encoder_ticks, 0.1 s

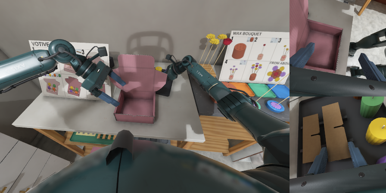R joints 51 26 -37 51 -97 66 -63, 648 -192 34, 32 63 -71, 89 -45 0, 47. L joints 81 43 -81 104 -63 65 -49, 414 39 191, -19 -65 -73, -97 24 4, 101. Torso joints 433. Base. Head -9 49. Camera 106 -12 508, 65 -10 -76, -16 -99 0
2632,2344,1625,2633,940,2796,1332,47,2971,2536,1123,3231,1331,2790,1496,101,433,0,0,2048,1945,2607

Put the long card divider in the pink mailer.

2629,2389,1630,2707,954,2831,1342,41,2943,2528,1121,3226,1357,2751,1560,66,433,0,0,2048,1945,2607
